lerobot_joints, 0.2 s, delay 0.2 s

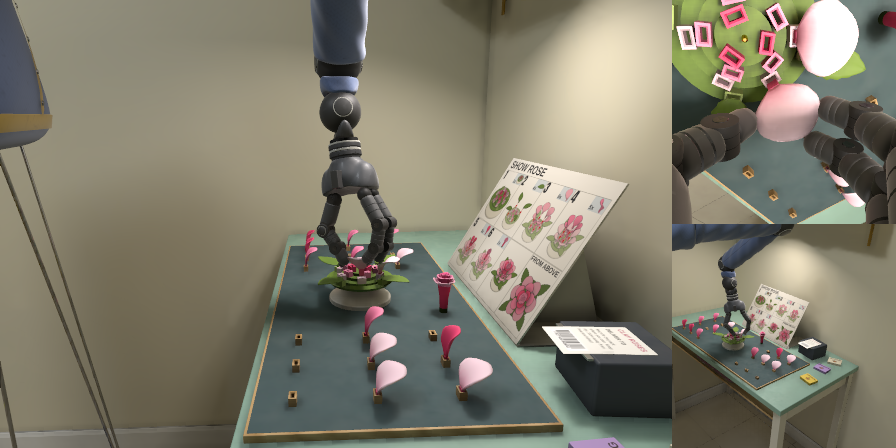R joints 98 21 -128 104 -69 -5 -140, 707 -166 924, 3 -26 -97, 66 -72 21, 41, tips 0 -32 176, 15 35 178, -15 27 176. Torso joints 865. Base. Camera 435 -926 1174, 28 93 -23, 96 -29 -2
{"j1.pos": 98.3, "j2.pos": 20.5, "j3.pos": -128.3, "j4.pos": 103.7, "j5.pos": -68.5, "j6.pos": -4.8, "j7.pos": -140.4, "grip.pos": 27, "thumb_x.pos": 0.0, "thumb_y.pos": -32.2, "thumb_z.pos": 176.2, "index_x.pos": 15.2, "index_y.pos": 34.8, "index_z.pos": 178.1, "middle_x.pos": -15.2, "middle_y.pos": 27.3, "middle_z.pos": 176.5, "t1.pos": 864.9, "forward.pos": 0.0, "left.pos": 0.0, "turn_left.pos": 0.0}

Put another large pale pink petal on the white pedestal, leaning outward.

{"j1.pos": 96.5, "j2.pos": 21.0, "j3.pos": -127.9, "j4.pos": 102.8, "j5.pos": -68.1, "j6.pos": -6.1, "j7.pos": -140.7, "grip.pos": 17, "thumb_x.pos": 0.0, "thumb_y.pos": -25.4, "thumb_z.pos": 174.5, "index_x.pos": 15.2, "index_y.pos": 26.4, "index_z.pos": 176.6, "middle_x.pos": -15.2, "middle_y.pos": 27.3, "middle_z.pos": 176.6, "t1.pos": 867.9, "forward.pos": 0.0, "left.pos": -0.2, "turn_left.pos": 0.0}
